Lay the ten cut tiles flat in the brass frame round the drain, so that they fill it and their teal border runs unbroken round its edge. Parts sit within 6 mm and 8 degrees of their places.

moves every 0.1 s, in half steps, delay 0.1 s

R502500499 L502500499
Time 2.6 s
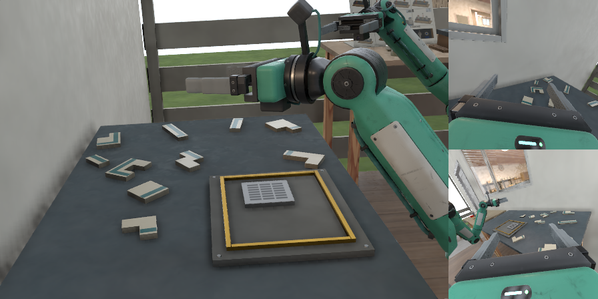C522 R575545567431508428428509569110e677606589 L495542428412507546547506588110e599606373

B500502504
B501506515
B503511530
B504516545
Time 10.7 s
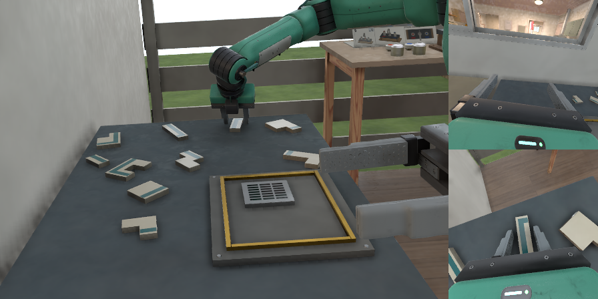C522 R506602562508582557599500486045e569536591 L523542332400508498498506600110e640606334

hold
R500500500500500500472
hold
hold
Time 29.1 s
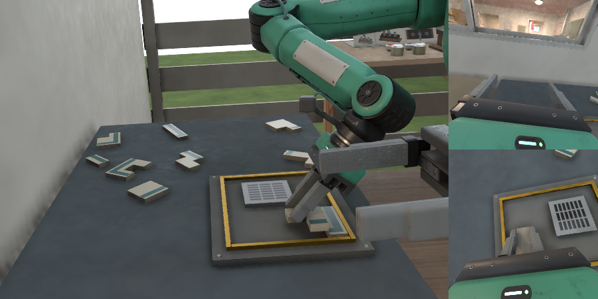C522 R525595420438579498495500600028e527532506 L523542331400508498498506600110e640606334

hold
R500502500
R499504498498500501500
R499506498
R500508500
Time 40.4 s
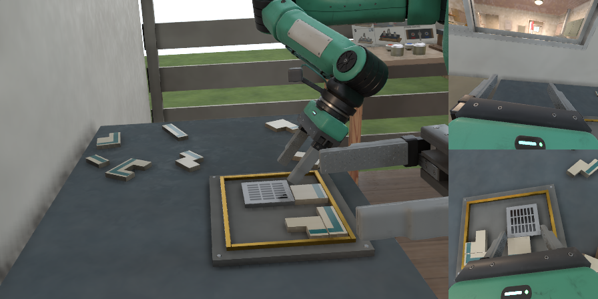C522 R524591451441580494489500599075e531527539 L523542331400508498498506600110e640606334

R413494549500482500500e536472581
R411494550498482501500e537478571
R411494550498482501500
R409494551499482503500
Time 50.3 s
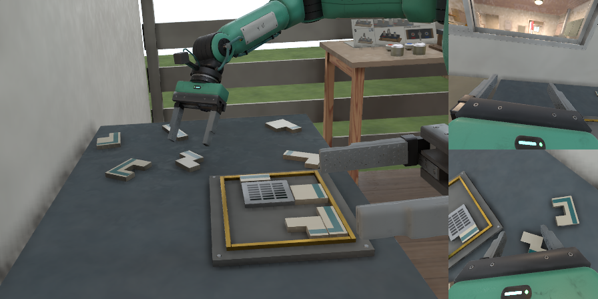C522 R476589491471579446412500548075e558526583 L523542332400508498498506600110e640606334

R417500567498536501500e489490490
R420500568501536502500e484488486
R420500568501538502500
R420504568501538502500
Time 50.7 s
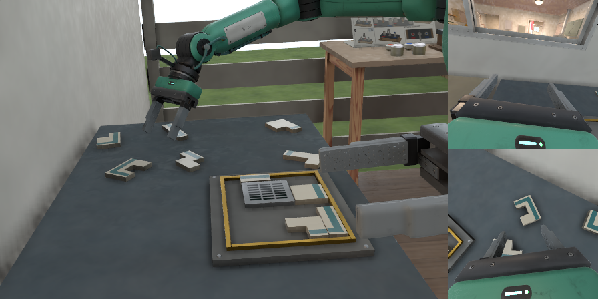C522 R456589507456579457430500572075e555525580 L523542332400508498498506600110e640607334

R417504567501538502500
R419506566500536500500
R417512567500536500500
R419518566501536502500
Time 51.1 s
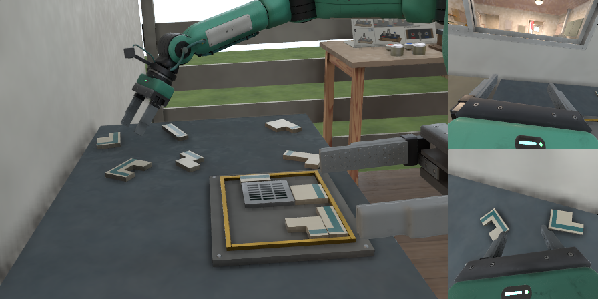C522 R440589519447579469450500586075e550526575 L523542332400508498498506600110e639607334

R425522562501534502500
R435526554501530502500
R451528539501524502500
R466524525500516500500
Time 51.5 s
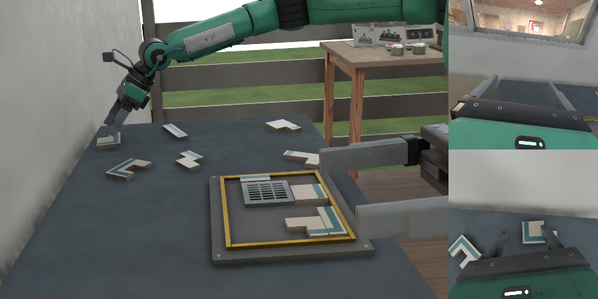C522 R422595533441579484474500597075e542531563 L523542332400508498498506600110e639607334

R483516515500508500500
hold
hold
R502498499
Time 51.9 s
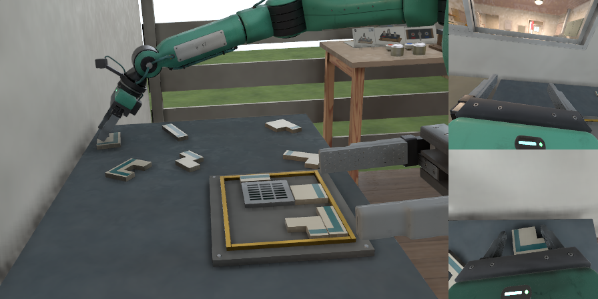C522 R419597536440579487479501598075e540532560 L523542332400508498498506600110e639607334

R502500499
R503508498
R506518499
R504520500
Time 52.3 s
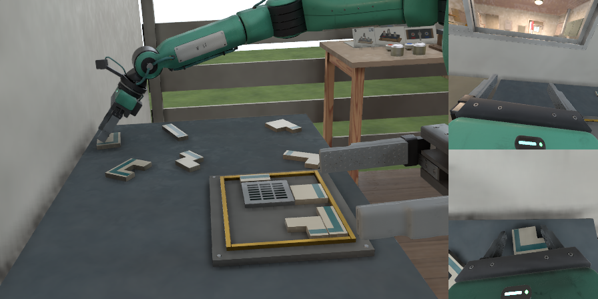C522 R419599536440579487479500598075e541533560 L523542332400508498498506600110e640607334

R503516501
hold
hold
R502500499
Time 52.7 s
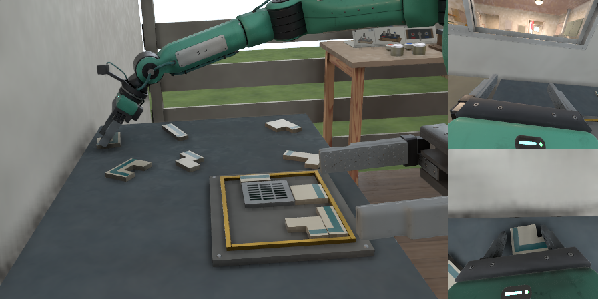C522 R419601536440579487479500598075e540534560 L523542332400508498498506600110e639607334

hold
R503500501500502500472
R503500501
hold
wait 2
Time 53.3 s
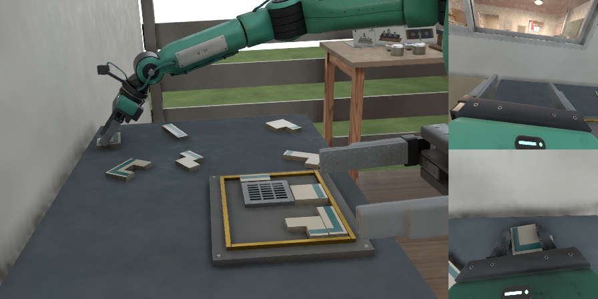C522 R419601536440579487480500598058e540534560 L523542332400508498498506600110e639607334

R502486499
R502470499500498500500
R515458491500494500500e513468520
R536454478500488500500
R558462465500480500500
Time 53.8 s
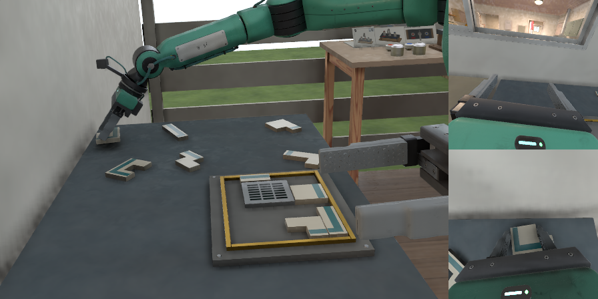C522 R420596535440579486478500598058e541531562 L522542332400508498498506600110e639607334

R574476452500474500500
R587488442500470500500
R594492435500468500500
R598494433500466500500
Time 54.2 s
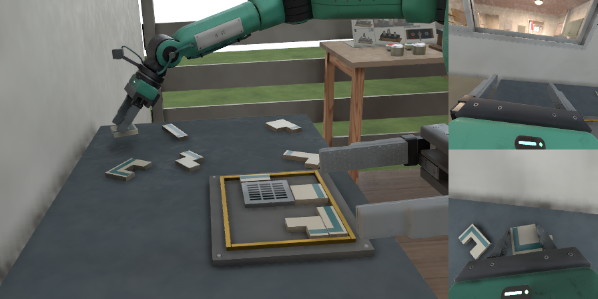C522 R437591524444579475459500591058e551524576 L523542332400508498498506600110e640606334

R598494433499466498500e534490536
R598494433499464498500
R598496433500464500500
R598500433500466500500
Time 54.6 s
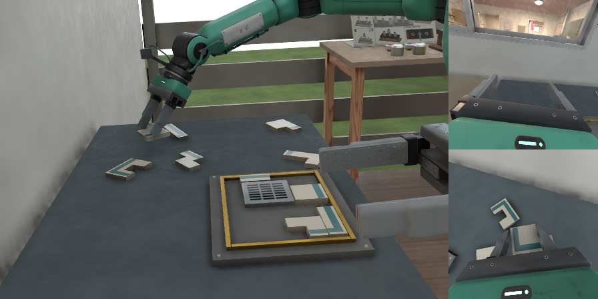C522 R457589511451579462438500579058e558523584 L523542332400507498498506600110e640606334

R598498433500466500500
R599498432499466498500e516498514
R599500432499466498500e510498508
R596502432500464500500e510500508
